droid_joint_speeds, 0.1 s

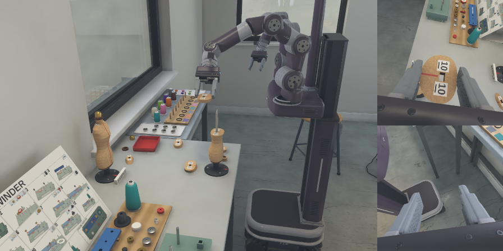R joints 70 -3 65 70 -154 -91 -153, 234 -375 223, 20 73 -65, 96 -28 -2, 60. L joints 21 -9 52 75 121 -57 101, 401 490 329, 0 77 -64, 100 0 0, 57. Torso joints 698. Base. Camera 172 1729 756, 22 -89 -41, -97 -22 -3

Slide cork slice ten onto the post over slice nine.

[0.00, 0.01, 0.00, 0.00, 0.00, 0.00, 0.00, 0.36, 0.39, -0.39, 0.16, 0.38, -0.16, 0.36, -0.05, 0.50, 0.000, 0.000, 0.000, 0.00]
